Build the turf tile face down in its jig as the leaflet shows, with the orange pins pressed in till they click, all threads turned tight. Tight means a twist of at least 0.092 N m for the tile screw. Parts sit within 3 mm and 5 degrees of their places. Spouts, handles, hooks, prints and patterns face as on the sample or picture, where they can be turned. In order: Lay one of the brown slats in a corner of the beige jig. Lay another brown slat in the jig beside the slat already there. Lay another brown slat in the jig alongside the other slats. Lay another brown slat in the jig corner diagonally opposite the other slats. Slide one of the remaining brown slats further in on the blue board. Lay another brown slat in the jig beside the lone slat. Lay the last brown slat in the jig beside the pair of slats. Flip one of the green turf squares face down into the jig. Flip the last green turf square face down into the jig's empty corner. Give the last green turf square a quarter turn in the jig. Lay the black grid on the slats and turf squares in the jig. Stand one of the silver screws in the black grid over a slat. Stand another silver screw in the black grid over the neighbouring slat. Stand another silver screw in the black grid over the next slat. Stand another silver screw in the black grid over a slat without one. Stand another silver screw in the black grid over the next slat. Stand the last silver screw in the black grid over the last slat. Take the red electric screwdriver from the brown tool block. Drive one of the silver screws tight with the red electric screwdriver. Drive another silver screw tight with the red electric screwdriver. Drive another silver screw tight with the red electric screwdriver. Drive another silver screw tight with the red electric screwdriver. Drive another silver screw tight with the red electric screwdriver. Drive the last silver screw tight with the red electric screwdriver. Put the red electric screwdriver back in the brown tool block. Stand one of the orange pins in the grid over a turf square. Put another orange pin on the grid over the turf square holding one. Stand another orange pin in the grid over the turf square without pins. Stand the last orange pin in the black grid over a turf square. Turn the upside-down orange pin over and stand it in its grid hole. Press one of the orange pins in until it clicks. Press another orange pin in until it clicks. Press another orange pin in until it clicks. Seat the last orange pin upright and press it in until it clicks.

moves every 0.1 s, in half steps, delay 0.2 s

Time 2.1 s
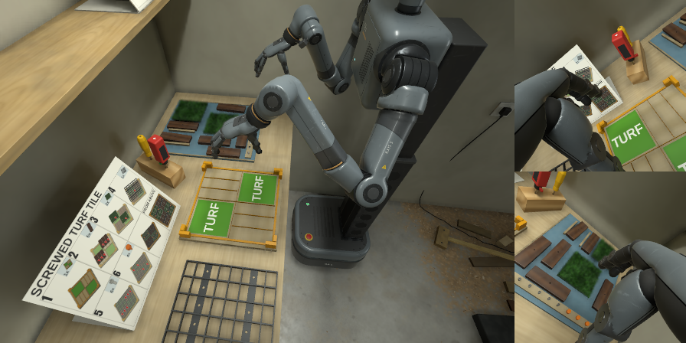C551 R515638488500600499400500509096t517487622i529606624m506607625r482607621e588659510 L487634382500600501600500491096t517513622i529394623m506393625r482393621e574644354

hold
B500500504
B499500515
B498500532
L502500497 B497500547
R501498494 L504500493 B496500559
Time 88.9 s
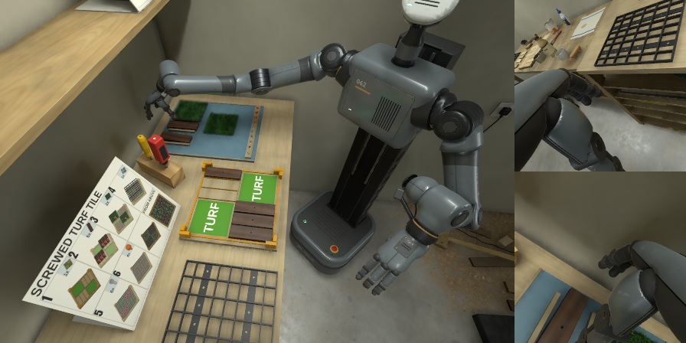C551 R396683473510599500402510518096t517488622i529606623m506607625r487540567e503646487 L578670311499600501577500564096t517513622i529394623m506393625r482393621e661678354

R500504500
hold
hold
L502502501
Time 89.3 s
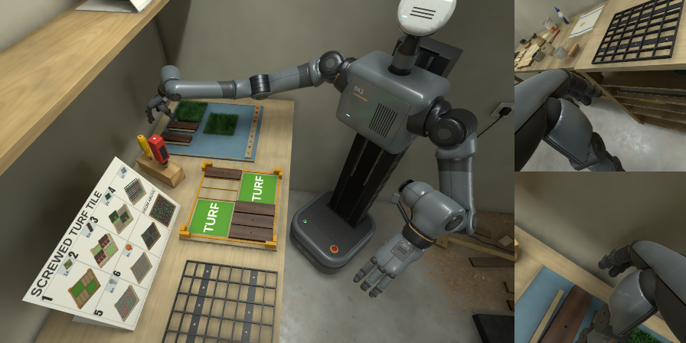C551 R396687473510599500402510518096t517488622i529606623m506607625r487540567e502652487 L578673311499600500577500564096t517513622i529394623m506393625r482393621e660684353

hold
R500508500
R500518500
R501530503
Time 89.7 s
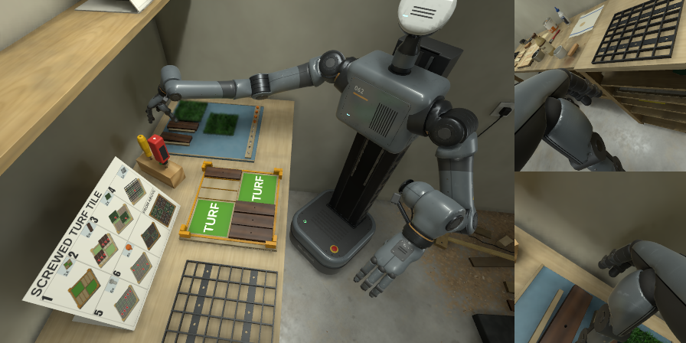C551 R397687473510599500402510518096t517488622i529606623m506607625r487540567e503652487 L578673311499600500577500564096t517513622i529394623m506393625r482393621e660684353

R500544504
R500552504
R499552502
R500546500500502500500
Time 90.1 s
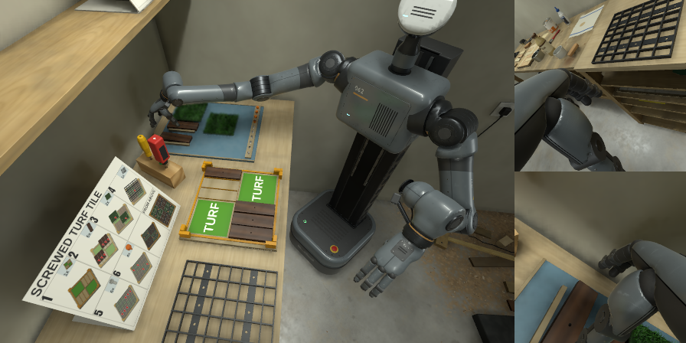C551 R397695474510599500402510518096t517488622i529606623m506607625r487540567e503654487 L579673311499600500577500564096t517513622i529394623m506393625r482393621e660684353

R502534501
R501520503
hold
hold
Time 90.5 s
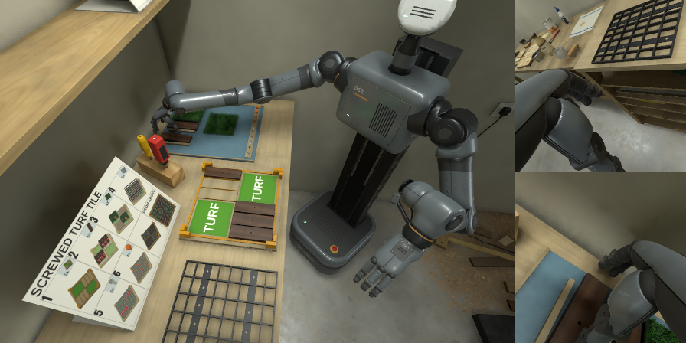C551 R397703474510599499402510518096t517488622i529606623m506607625r487540567e504656485 L578673311499600501577500564096t517513622i529394623m506393625r482393621e660684353

R501500498
R501510498
R502522501
R502526501502502501500
R500522500
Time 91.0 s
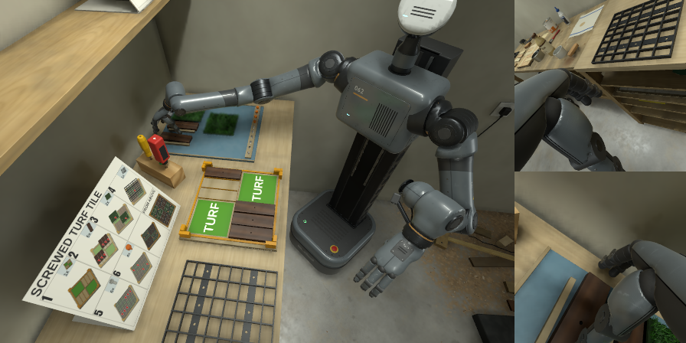C551 R397705474510599499402510518096t517488622i529606623m506607625r487540567e504656485 L578673311499600501577500564096t517513622i529394623m506393625r482393621e660684353

R501512498
R503502499
R507500500
R509498501
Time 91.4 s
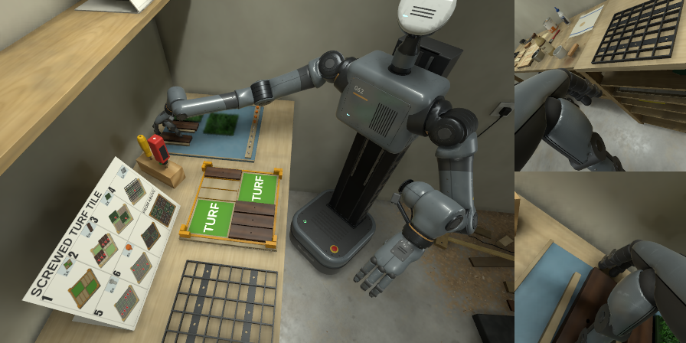C551 R397709474510600500402510519096t517488622i529606623m506607625r487540567e505658484 L578673311499600500577500564096t517513622i529394623m506393625r482393621e660684353

R514500499
R520500498
R532500497
R544500495
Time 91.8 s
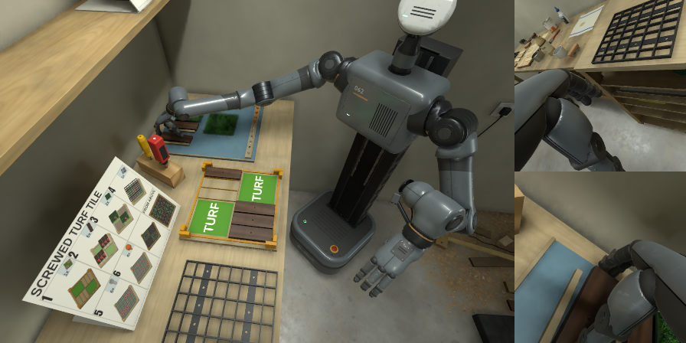C551 R398709474510600500402509519096t517488622i529606623m506607625r487540567e506660487 L578673311499600501577500564096t517513622i529394623m506393625r482393621e660684353

R551500495
R554500494
R554500494
R554500494
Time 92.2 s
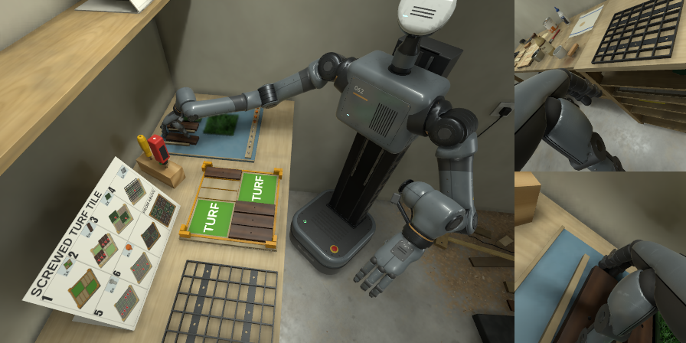C551 R408709473509600500402509519096t517487622i529606623m506607625r487540567e513668494 L578673311499600501577500564096t517513622i529394623m506393625r482393621e660684353

R554500494
R551500495
R540502495e524514523
R527502497
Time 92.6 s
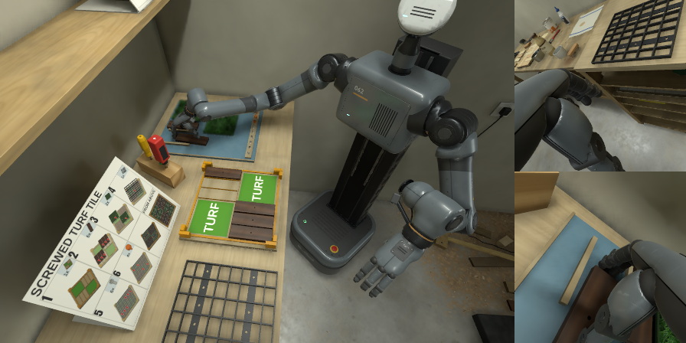C551 R419709472509600500402509519096t517487622i529606623m506607625r487540567e521676501 L578673311499600501577500564096t517513622i529394623m506393625r482393621e660684353

R514500499
hold
hold
hold
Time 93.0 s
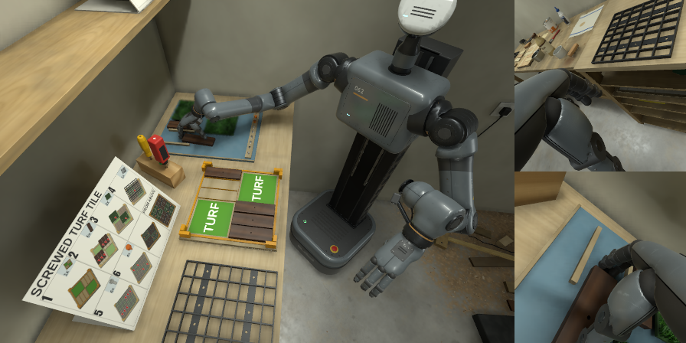C551 R426709471509600499402509519096t517487622i529606623m506607625r487540567e525678504 L578673311499600500577500564096t517513622i529394623m506393625r482393621e660684353

R495484501
R487470506500498500500
R467474529500496500500
R449484552500496500500
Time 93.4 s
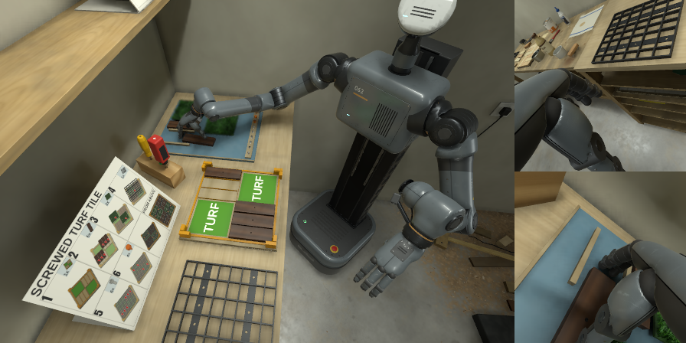C551 R425707471510600499402510519096t517487622i529606623m506607625r487540567e524678504 L578673311499600500577500564096t517513622i529394623m506393625r482393621e660684353

R440494564500494500500
R436496567499494502500
R438498568499494502500
R441498565500494500500
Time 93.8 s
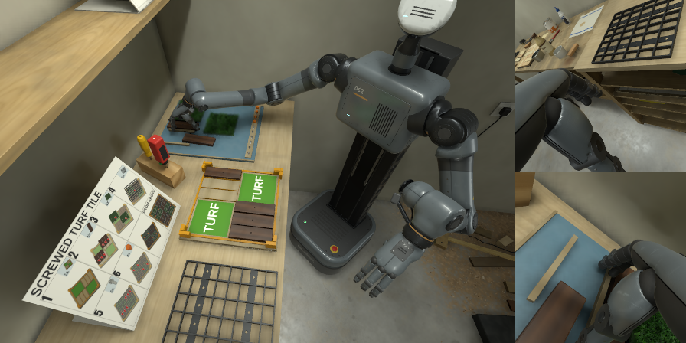C551 R414704483511599500402510515096t517487622i529606623m506607625r487540567e519672504 L578673311499600500577500564096t517513622i529394623m506393625r482393621e660684353

R452498551
R466498536501498503500
R484500521501498503500
R496500507
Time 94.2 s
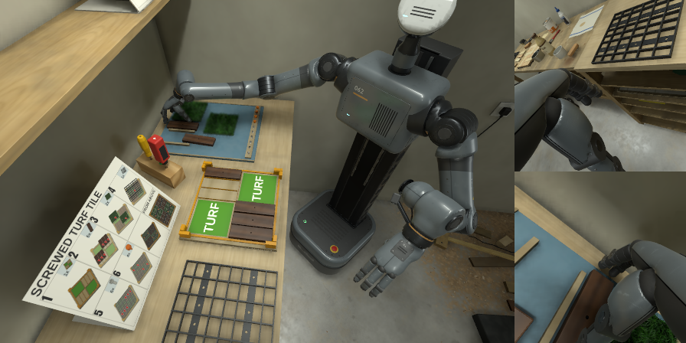C551 R403704495511599500401511512096t517487622i529606623m506607625r487540567e511662502 L578673311499600500577500564096t517513622i529394623m506393625r482393621e660684353

hold
hold
R500512500
R500524500
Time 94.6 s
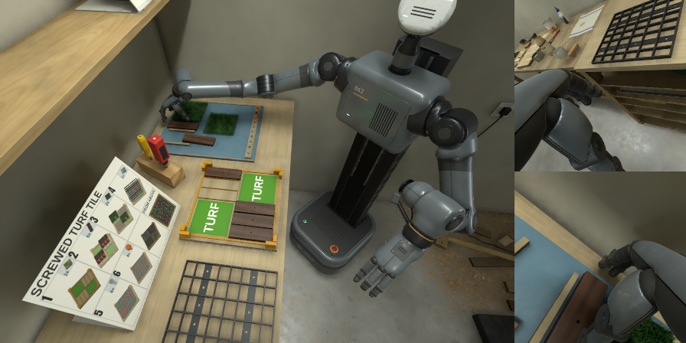C551 R401704497510599500401510511096t517487622i529606623m506607625r487540567e509660501 L579673311499600500577500564096t517513622i529394623m506393625r482393621e660684353

R500528500
R500524500
R502514501
R504504500
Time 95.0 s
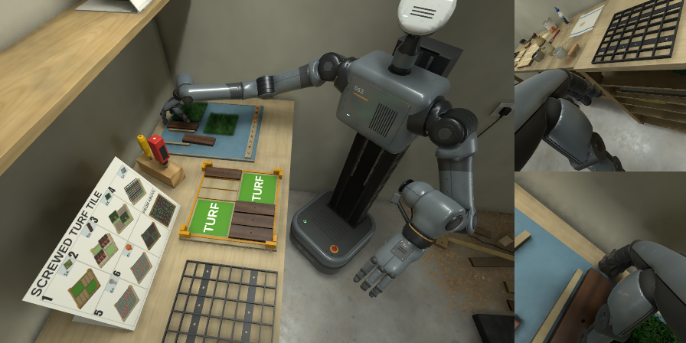C551 R401708497510599500401510511096t517487622i529606623m506607625r487540567e510661500 L578673311499600500577500564096t517513622i529394623m506393625r482393621e660684353

R507498500
R510498499
R514500499
R519500499
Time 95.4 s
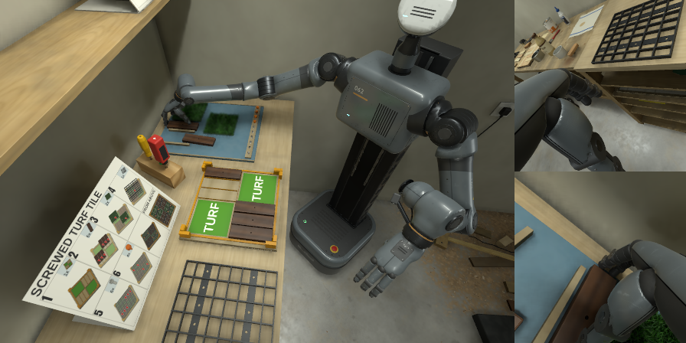C551 R402710497510600500401510511096t517487622i529606623m506607625r487540567e511662501 L578673311499600500577500564096t517513622i529394623m506393625r482393621e660684353

R524500498
R530498496
R534500497
R534500497
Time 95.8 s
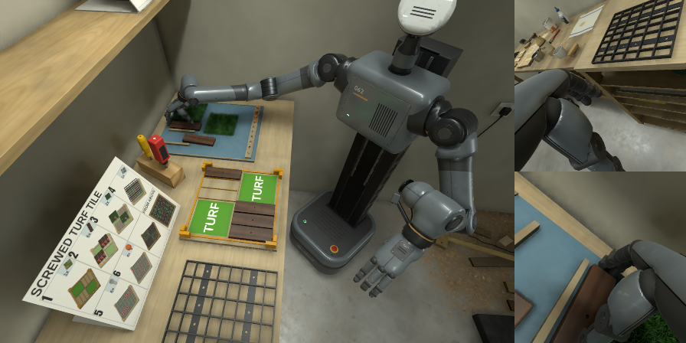C551 R407709496510600500401510511096t517487622i529606623m506607625r487540567e514666504 L578673311499600501577500564096t517513622i529394623m506393625r482393621e660684353

R534500497
R534500497
R534500497
R534500497
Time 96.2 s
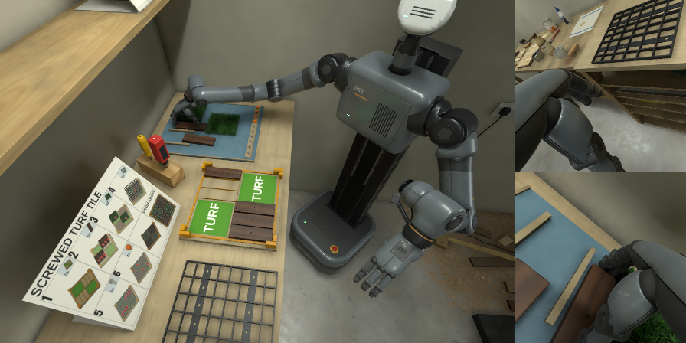C551 R414709496510600500401510512096t517487622i529606623m506607625r487540567e520671509 L578673311499600501577500564096t517513622i529394623m506393625r482393621e660684353

R533500496
R533500496
R527500497e521506516
R522500499
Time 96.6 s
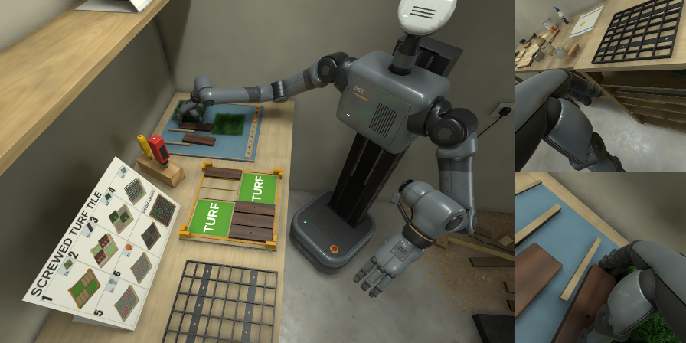C551 R422709495510600500401510511096t517487622i529606623m506607625r487540567e526674513 L578673311499600501577500564096t517513622i529394623m506393625r482393621e660684353

R513500498
hold
R500500500
hold
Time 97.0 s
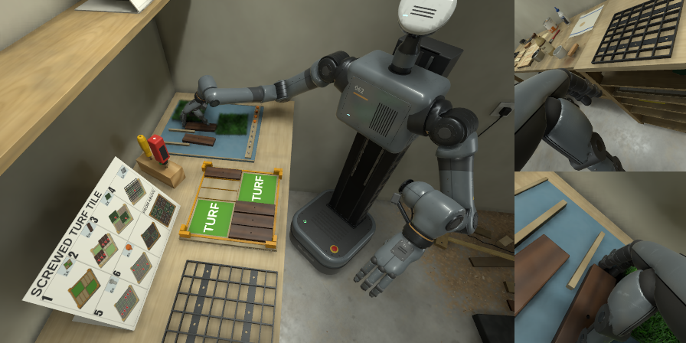C551 R425709494510600500401510511096t517487622i529606623m506607625r487540567e530676515 L579673311499600500577500564096t517513622i529394623m506393625r482393621e660683354

R500498500t500502501i499493502m500497500
R497484501t500507502i499487502m500491500
R497470501500498500500t500512502m500488500
R500468500500486500500t500513501i500501500m500489500
R503474499499474502500m500489500
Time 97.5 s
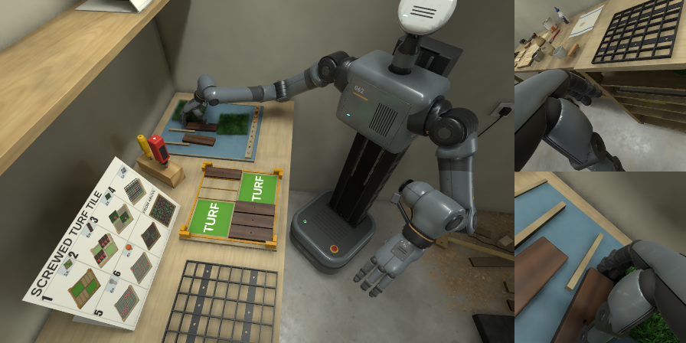C551 R425707494510599500401510511092t517491623i528597625m506602625r487540567e529675515 L578673311499600500577500564096t517513622i529394623m506393625r482393621e660683354

R504484500499468502500m500488500
R507490500499464502500m500490500
R508496498497462501500t500502498m500495500
R507498500497462501500t500507499m500498500
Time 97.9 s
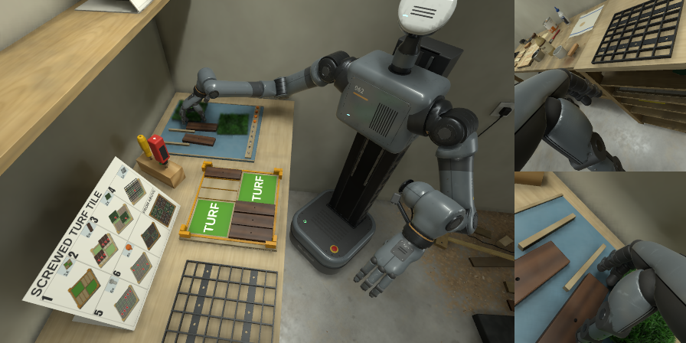C551 R425703494509600501401509495075t517503626i529601625m506589625r487540567e529673518 L579673311499600501577500564096t517513622i529394623m506393625r482393621e660683354

R509500501499462502500t500502500i500496500m500498499
R509500501498464503500i500498500m500499500
R510500499496464502500t500503500i499493500
R510502499497462501500t500504500i499490500
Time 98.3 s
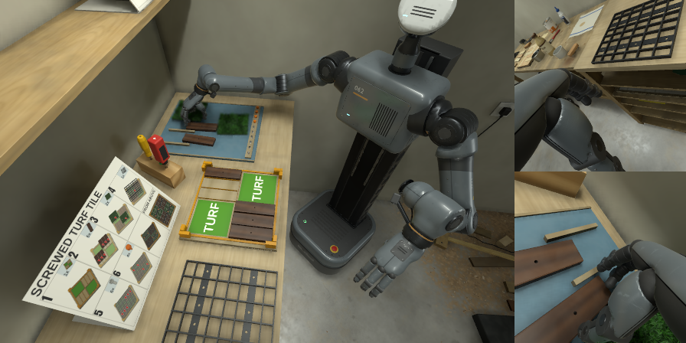C551 R427702494508600502407508464067t517507624i528599625m506583624r487540567e530671521 L578673311499600501577500564096t517513622i529394623m506393625r482393621e660683354

R507502500499462502500i499489500
R507500500499464502500i499490500
R509500501497464501500t500503500i500502500m500498500
R510500499497462501500t500509499i500501500m500496499r500500498
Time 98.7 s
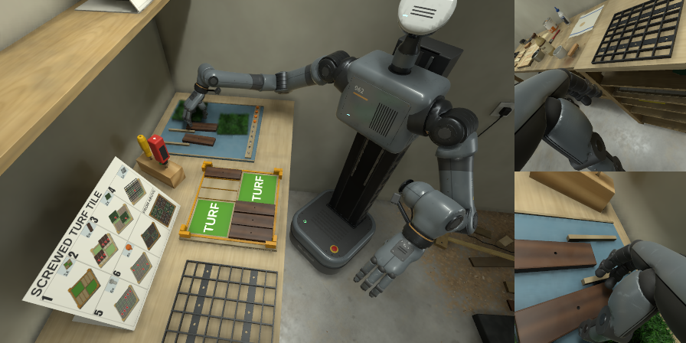C551 R429703494506600503421506439059t517510624i527588625m506583625r487540567e530670523 L578673311499600500577500564096t517513622i529394623m506393625r482393621e660683354

R509500501499462502500t499500500i500497500m500501500r500501500
R507500500499464502500t500502500i500496500m500499500r500500499
R508500498499464502500t500495500i500495499m500502500r500500501
R510500499499462502500t500497500i500498500m500501500
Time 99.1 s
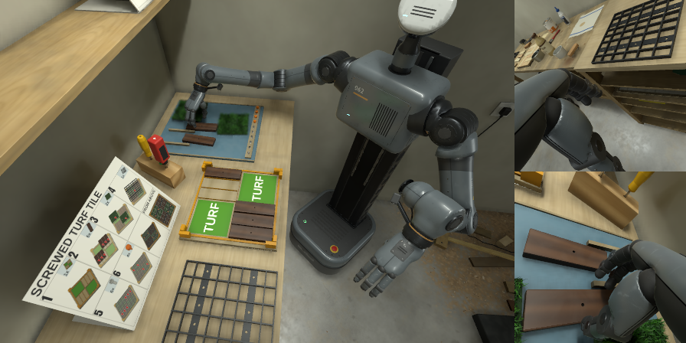C551 R431703494504600503441505420053t517514623i527586625m506581624r487541566e528667523 L578673311499600500577500564096t517513622i529394623m506393625r482393621e660683354

R509500501499462502500
R509500501497464501500
R509500501497464501500
R507500500499464502500
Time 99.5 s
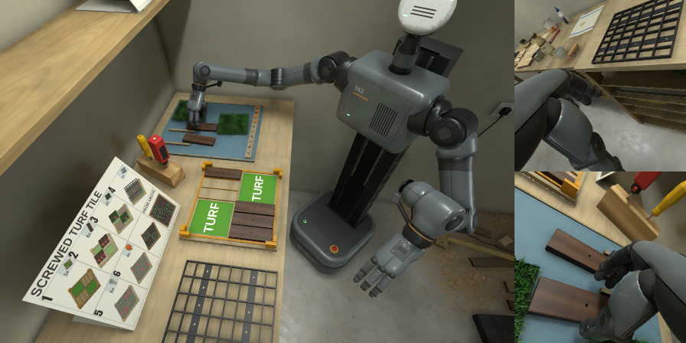C551 R433703494503600502465503406056t517511624i527583625m506583625r487540567e524664522 L578673311499600500577500564096t517513622i529394623m506393625r482393621e660683354

R505500499499470502500
R505500499500480500500
R503500499500490500500
hold
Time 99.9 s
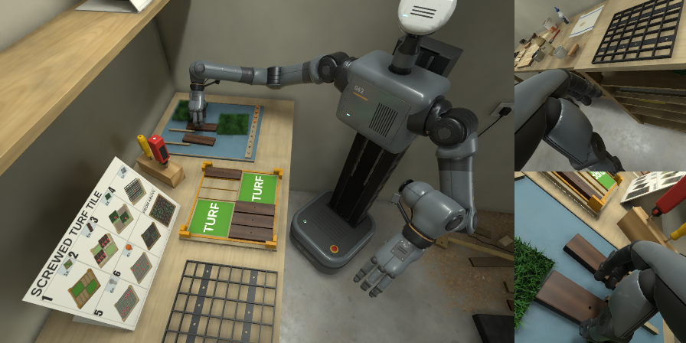C551 R434703494501600501489501401056t517511624i527583625m506583625r487540567e520661520 L578673311499600500577500564096t517513622i529394623m506393625r482393621e660683354

hold
R502510501500500500500
R504520500
R506528501500498500500
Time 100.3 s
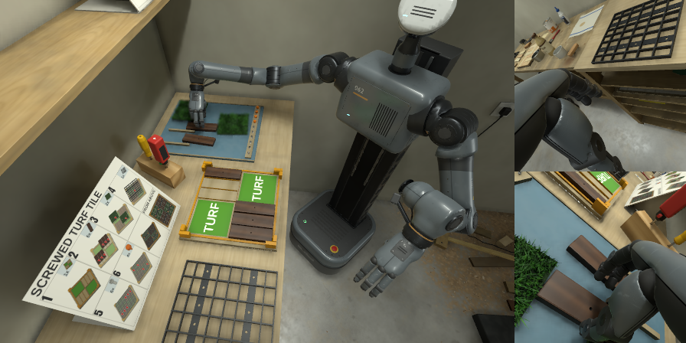C551 R435703494501600501492501400056t517511624i527583625m506583625r487540567e519661520 L578673311499600500577500564096t517513622i529394623m506393625r482393621e660683354

R504528500
R503526499
R500520500
R500510500
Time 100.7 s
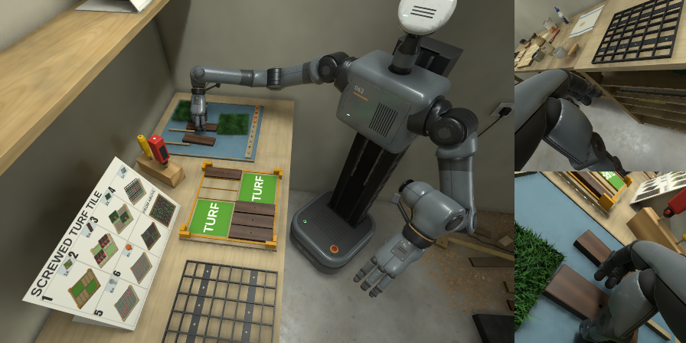C551 R436709494501600501493501400056t517511624i527583625m506583625r487540567e520662519 L578673311499600500577500564096t517513622i529394623m506393625r482393621e660683353

hold
hold
Rt500503500i500498500m500497500
Rt500509500i499492500m500492500
Rt500512500i499489500m500488500
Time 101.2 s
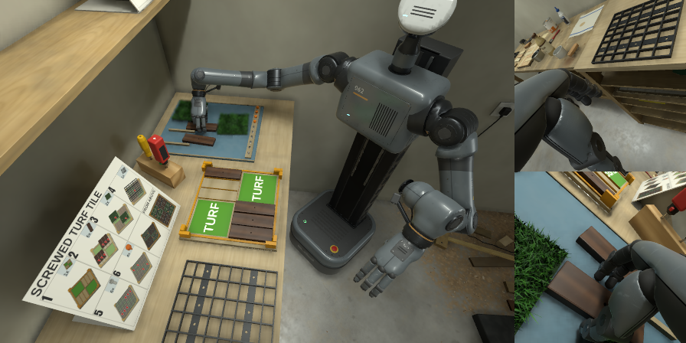C551 R436711494501600501493501400056t517511624i527583625m506583625r487540567e521663519 L578673311499600500577500564096t517513622i529394623m506393625r482393621e660683353

Rt500503500i500496500m500496500
Rt501503499i500501499m500500499r500500499
Rt501509499i500500499m500498499r500500497
Rt501513498i500497499m500496498
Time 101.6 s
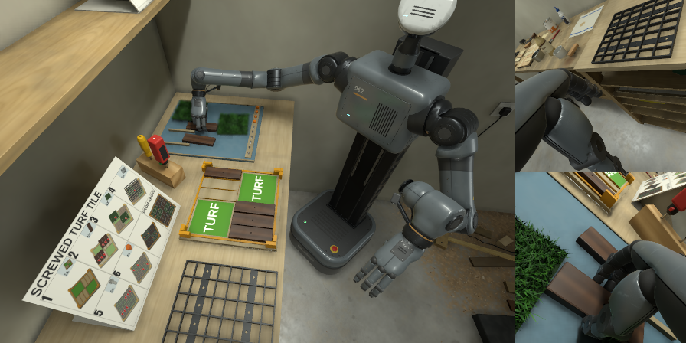C551 R436711494501600501493501400045t516515624i526577625m506576625r487540567e521663519 L578673311499600500577500564096t517513622i529394623m506393625r482393621e660683354

R500500500i500495500m500495499r500500497
Rt500512498i499492499m500492498r500500497
Rr500500497
Rr500500497
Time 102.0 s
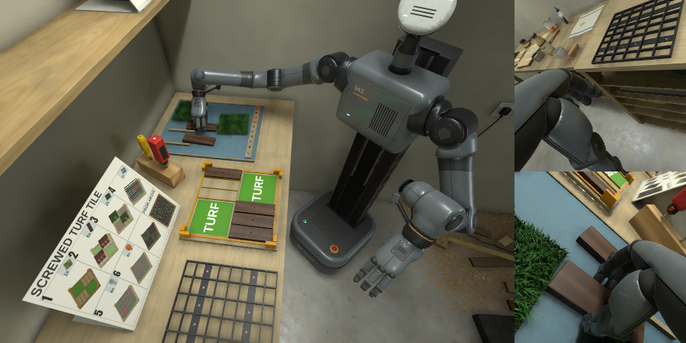C551 R436711494501600501493501400043t517518623i526578625m506578624r487540563e521663519 L578673311499600500577500564096t517513622i529394623m506393625r482393621e660683353

R500496500r500500497
R500484500
R502468497t501513498r500501498
R510446475503500499500
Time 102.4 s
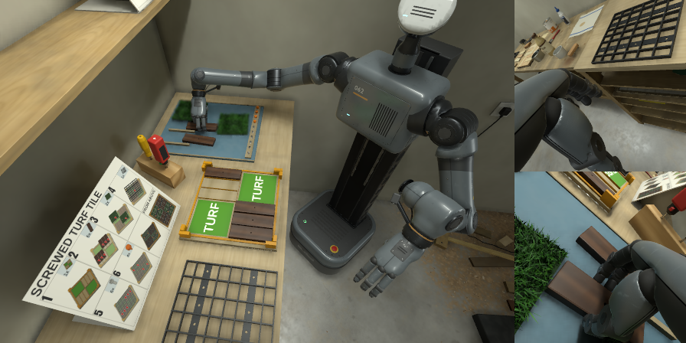C551 R436711494501600501493501400043t516518623i526577624m506577624r487540559e520663519 L578673311499600500577500564096t517513622i529394623m506393625r482393621e660683353

R517430454
R526436432504500500500r500501498
R530454416507502500500
R533476406505502499500
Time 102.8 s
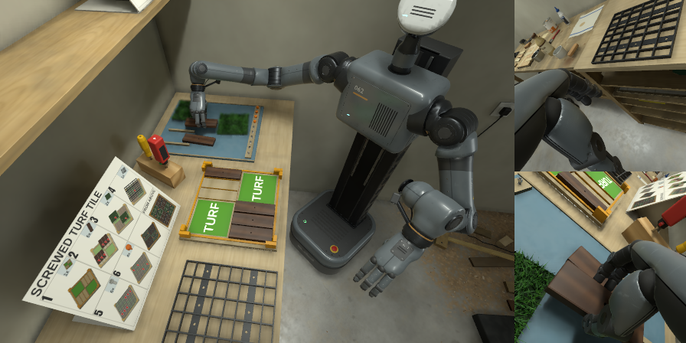C551 R438699487501600503493503400043t516518623i526577624m506577624r487541558e521662520 L578673311499600500577500564096t517513622i529394623m506393625r482393621e660683353

R535490403505500499500
R535498403505500499500
R535498403505502499500
R536498401504502500500
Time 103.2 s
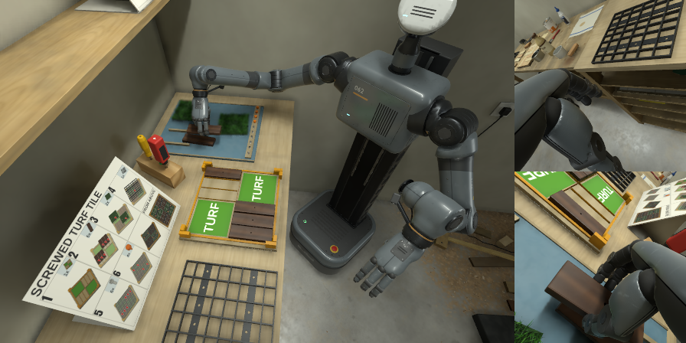C551 R445694467502600508492509401043t516518623i526577624m506577624r487542556e522665519 L578673311499600500577500564096t517513622i529394623m506393625r482393621e660683353

R536500401504500500500
R535500400504500500500
R534498402505500499500
R535500403505500499500
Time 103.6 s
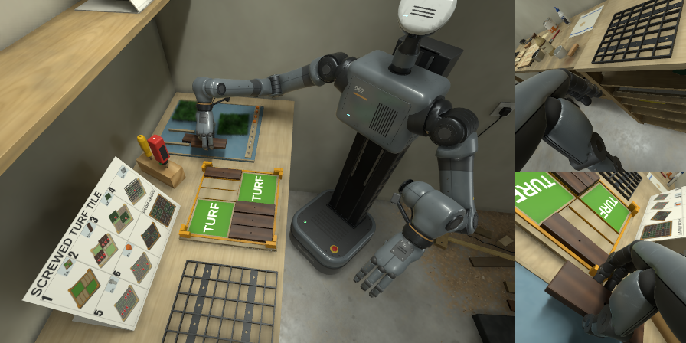C551 R453694445502599513491513401043t516518623i526577624m506577624r487542556e520668513 L578673311499600500577500564096t517513622i529394623m506393625r482393621e660683353

R535500403504500500500
R536502401504502500500
R535506403504502500500
R533518411504500500500
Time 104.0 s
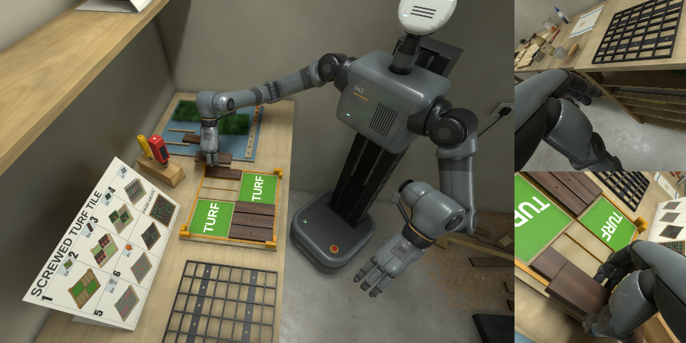C551 R461694424502599517491517402043t516518623i526577624m506577624r487542556e516669503 L578673311499600500577500564096t517513622i529394623m506393625r482393621e660683353

R529530422504500500500
R518534453
R508532482
R500520500
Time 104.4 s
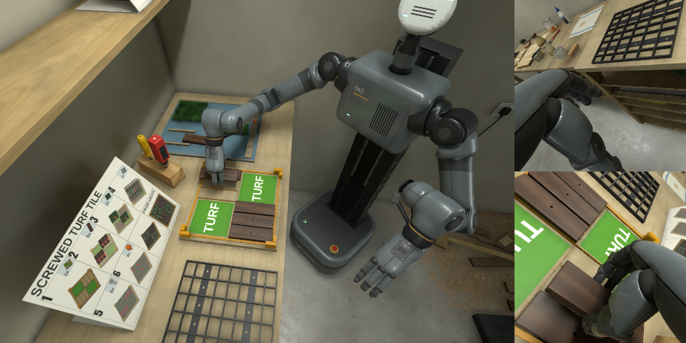C551 R467699406503598521491521403043t516518623i526577624m506577624r487542556e513670491 L579673311499600500577500564096t517513622i529394623m506393625r482393621e660683353

hold
R499500502
R501500498
hold
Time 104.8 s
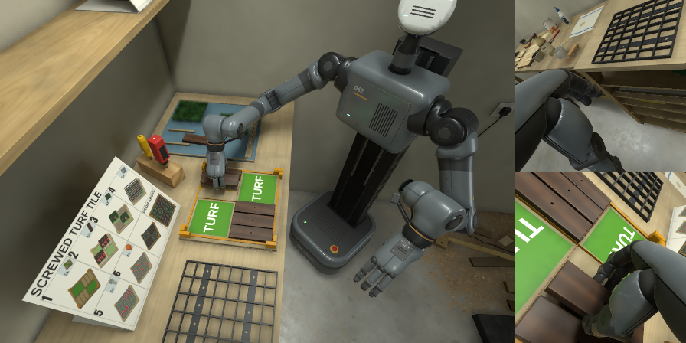C551 R468702405502598521491521403043t516518623i526577624m506577624r487542556e514671490 L578673311499600500577500564096t517513622i529394623m506393625r482393621e660683354

R501508498
R501516498502502501500
R501520498
R500516500
